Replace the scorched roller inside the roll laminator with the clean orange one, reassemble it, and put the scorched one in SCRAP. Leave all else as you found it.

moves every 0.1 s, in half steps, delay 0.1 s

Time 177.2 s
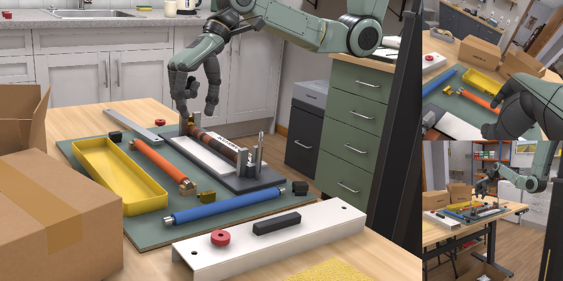C521 R494570487512598481415500447022t520528648i520585650m508552589r487549579e591535541

R477500604487500491500
R477506604489500492500
R479518596491500492500
R481532584493500495500
R488540559497500495500
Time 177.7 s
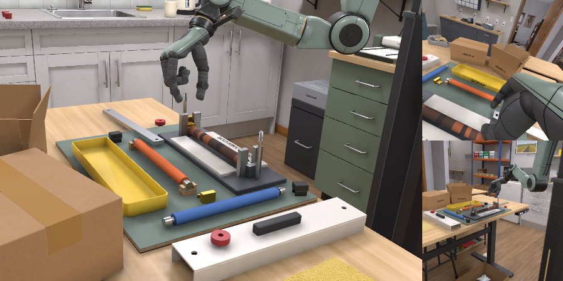C521 R489572515519593470416500446021t520528648i520585650m508552589r487549579e585533547

R494536529498500498500
R498524510
hold
hold
R502514500
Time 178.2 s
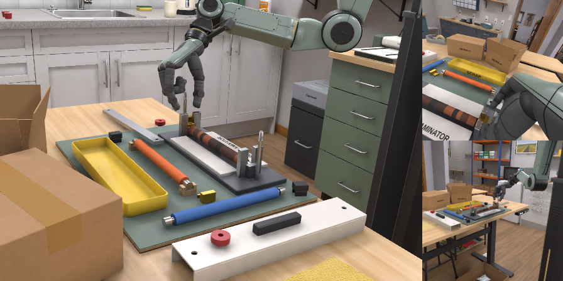C521 R487579521520592468416500446021t520528648i520585650m508552589r487549579e584533548

R502528500
R500530500
R500526500t500501500i500497500
R500522500t500504500i501494500
R500520500
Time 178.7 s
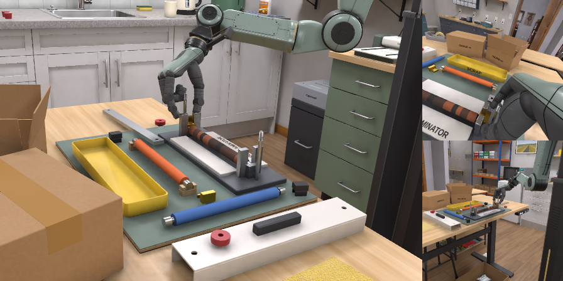C521 R488585521520593468416500446020t520528648i520583650m508552589r487549579e584533548

R500510500t500504500i501494500
Rt500504500i500494500
R500500500i500494500
Rt499500500i500498499
Rt500507498i501492497m500500499r500500499
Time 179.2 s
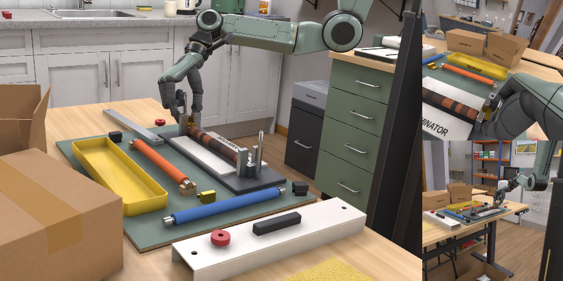C521 R487587521520593468416500446013t520532649i521576651m508552589r487549579e584533548

Rt501514496i502486495m500500496r500500496
Rt502519495i503482494
Rm500500496r500500496
Rm500500496r500500497
R500496498i503482494m500500496r500500497
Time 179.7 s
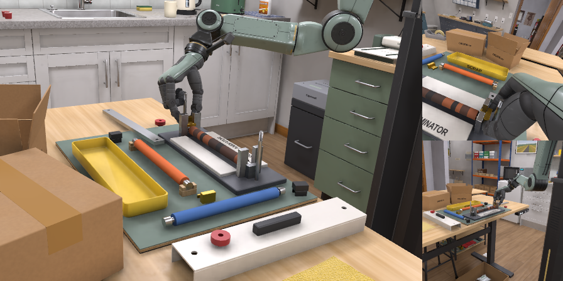C521 R487588521520593468416500446011t520534648i521575650m508552585r487549575e584533548

R500492498m500500496r500501497
R502486500
R502478500m500500496r500501497
R500472500
R500470500m500501497r500501497
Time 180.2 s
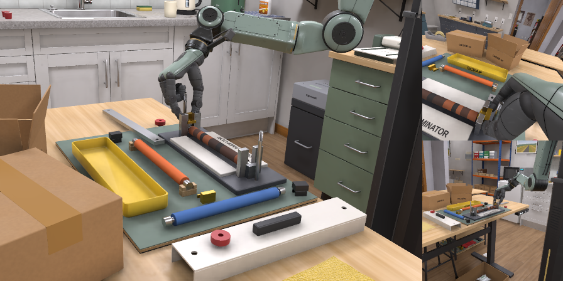C521 R488584521520593468416500446011t520534648i521575650m509552578r487550570e584533548

R500470500
R500468500
R500456500
R498442502
R495426507
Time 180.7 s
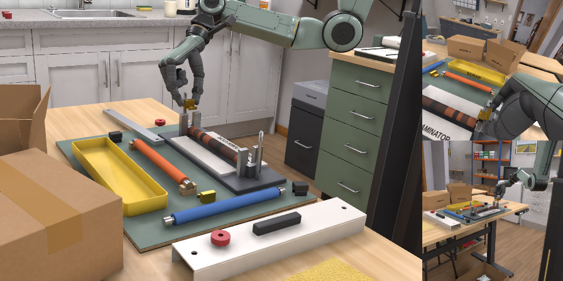C521 R488573521520593468416500446011t520534648i521575650m509553576r487551568e583533548

R487420516
R475438532
R464470546500498498500
R462516549
R467556544
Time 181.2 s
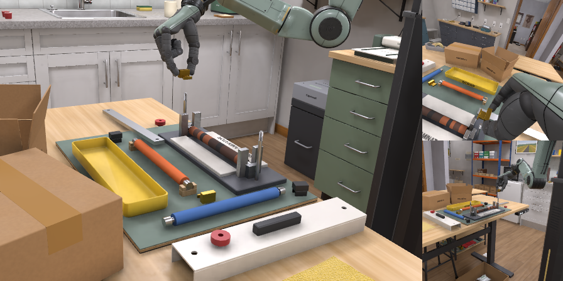C521 R480561530521593469416500446011t520534648i521575650m509553576r487551568e573530551

R475582532
R484596521
R491600513
R496594507
R499574504
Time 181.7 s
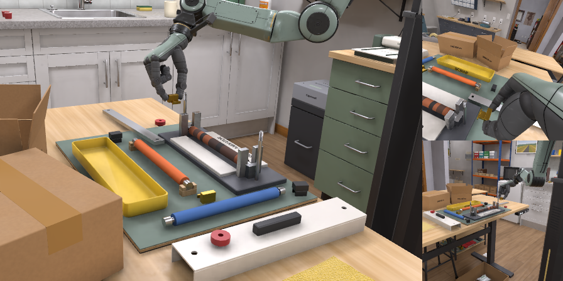C521 R476583536522592468416501445011t520534648i521575650m509553576r487551568e570529554

R500552500
R500526500
hold
hold
hold
